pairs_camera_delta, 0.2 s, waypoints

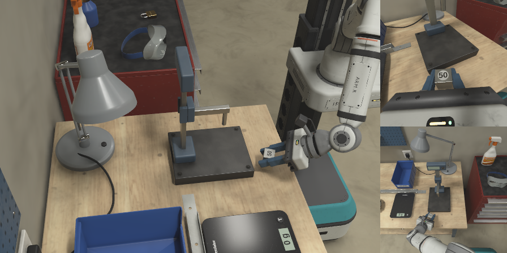R 207 86 1195, -82 26 52, 22 -68 70, 35. Camera 931, 2 -72 -70

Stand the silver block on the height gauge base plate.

position x=-13 y=-32 z=-19 rotation rx=+0.1 ry=-2.9 rz=-2.8 grip=-35
